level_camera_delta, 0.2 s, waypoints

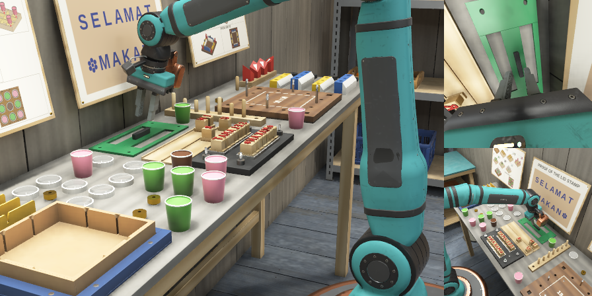R -202 386 1461, -22 97 11, -88 -24 41, 26. Camera 455, 0 31 95, 100 1 0

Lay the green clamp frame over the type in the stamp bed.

R496507502500500501500
